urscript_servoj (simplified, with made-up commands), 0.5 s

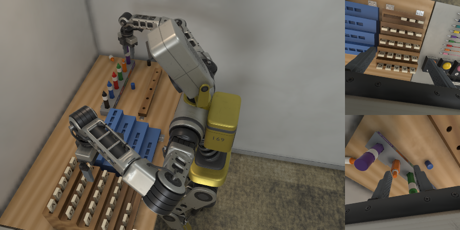R joints 105 55 -113 54 -74 86 114, 522 -481 159, 3 5 -100, -89 46 0, 48. L joints 12 125 15 113 134 -98 28, 290 342 361, 0 0 -100, 0 100 0, 110. Torso joints 432. Base. Camera -73 776 1159, 17 -65 -74, -97 -26 0
right: servoj([1.8386, 0.9630, -1.9670, 0.9461, -1.2947, 1.4970, 1.9966])
right: rq_move(145)
left: servoj([0.2024, 2.1902, 0.2674, 1.9763, 2.3321, -1.7182, 0.4871])
left: rq_move(0)
set_torso([0.432])
set_base([0.000, 0.000, 0.0000])

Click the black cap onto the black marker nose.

right: servoj([1.7877, 1.0658, -1.9278, 0.9333, -1.2921, 1.5871, 0.8249])
set_base([0.000, 0.000, 0.0002])
